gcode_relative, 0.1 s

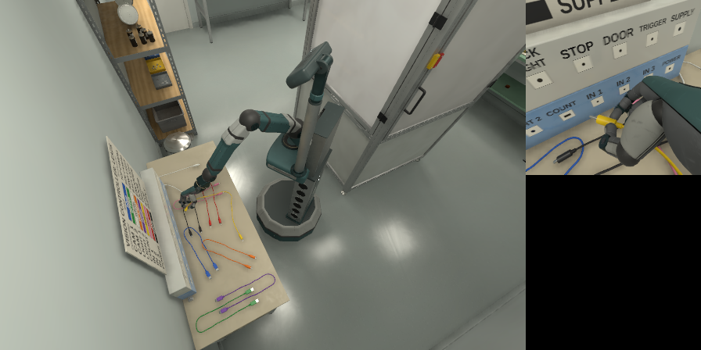R 365 634 92, -27 67 -69, 96 21 -18, 1, tips 18 34 106, 18 57 109, 7 45 63. Base. Camera -254 903 1283, 27 -47 -84, -86 -51 1

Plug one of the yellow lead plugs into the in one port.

G91 G1 X-0.1 Y0.7 Z2.1 A0.0 B2.8 C-2.4 S0.0
